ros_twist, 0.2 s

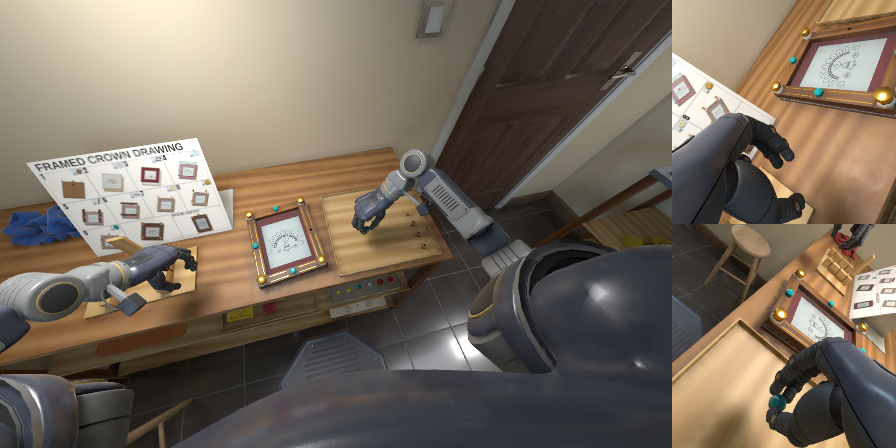R 431 -190 883, -1 0 -100, -10 99 0, 11, tips 16 32 124, 24 57 125, 6 58 125, -10 42 60, -21 41 54. L 372 311 931, 0 0 -100, -86 50 0, 34, tips 15 -22 124, 24 -71 126, 6 -71 125, -10 -40 66, -21 -39 60. Base. Head -13 57. Camera 101 -15 1469, 53 -12 -84, -22 -97 0

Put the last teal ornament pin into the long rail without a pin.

right_twist: {linear: {x: 0.084, y: 0.226, z: 0.001}, angular: {x: -0.02, y: -0.01, z: 0.02}}
right_gripper: {position: 0.000}
right_thumb: {thumb_x: 0.000, thumb_y: 0.000, thumb_z: 0.000}
right_index: {index_x: 0.000, index_y: 0.000, index_z: 0.000}
right_middle: {middle_x: 0.000, middle_y: 0.000, middle_z: 0.000}
right_ring: {ring_x: 0.000, ring_y: 0.000, ring_z: 0.000}
right_little: {little_x: 0.000, little_y: 0.000, little_z: 0.000}
left_twist: {linear: {x: 0.000, y: 0.002, z: -0.001}, angular: {x: 0.00, y: 0.00, z: 0.00}}
left_gripper: {position: 0.035}
left_thumb: {thumb_x: 0.000, thumb_y: 0.000, thumb_z: 0.000}
left_index: {index_x: 0.000, index_y: 0.000, index_z: 0.000}
left_middle: {middle_x: 0.000, middle_y: 0.000, middle_z: 0.000}
left_ring: {ring_x: 0.000, ring_y: 0.000, ring_z: 0.000}
left_little: {little_x: 0.000, little_y: 0.000, little_z: 0.000}
cmd_vel: {linear: {x: 0.000, y: 0.000}, angular: {z: 0.00}}
head: {pan: 0.00, tilt: 0.00}
